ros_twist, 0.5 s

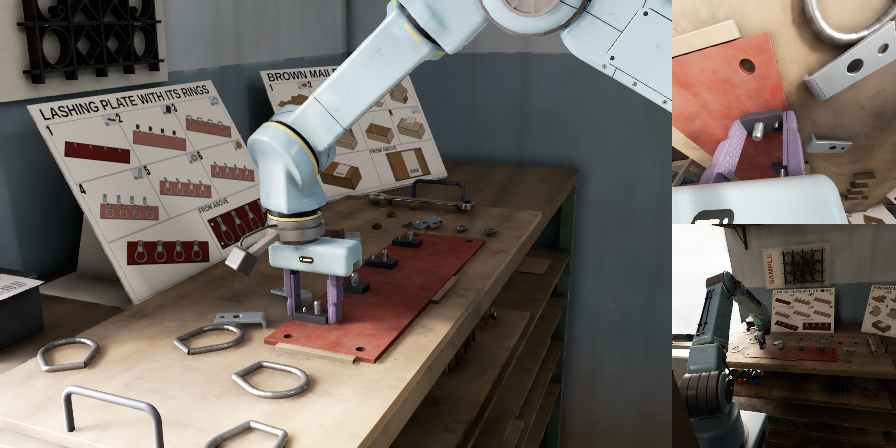R 660 65 851, 0 -2 -100, 100 0 0, 42. Base. Camera 256 816 1187, 41 -87 -26, -91 -42 -2

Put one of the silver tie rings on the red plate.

twist: {linear: {x: 0.003, y: -0.001, z: 0.002}, angular: {x: 0.00, y: 0.00, z: 0.00}}
gripper: {position: 0.057}
cmd_vel: {linear: {x: 0.000, y: 0.000}, angular: {z: 0.000}}
